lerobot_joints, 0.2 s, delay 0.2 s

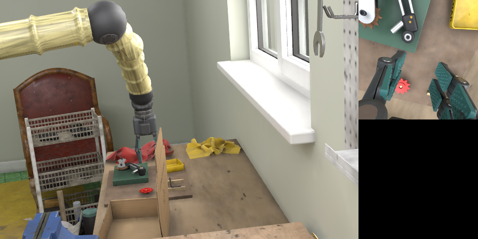R joints 99 27 49 90 -81 -54 -5, 793 -133 119, 1 -1 -100, 88 -48 1, 50. Torso joints 808. Base. Camera -85 -1774 720, 51 82 -25, 83 -54 -9
{"j1.pos": 99.1, "j2.pos": 27.4, "j3.pos": 49.3, "j4.pos": 89.7, "j5.pos": -80.7, "j6.pos": -54.1, "j7.pos": -4.7, "grip.pos": 45, "t1.pos": 808.0, "forward.pos": 0.0, "left.pos": 0.0, "turn_left.pos": 0.0}

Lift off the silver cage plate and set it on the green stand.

{"j1.pos": 99.8, "j2.pos": 20.1, "j3.pos": 50.9, "j4.pos": 91.9, "j5.pos": -80.5, "j6.pos": -54.8, "j7.pos": 4.4, "grip.pos": 45, "t1.pos": 806.9, "forward.pos": 0.0, "left.pos": 0.0, "turn_left.pos": 0.0}
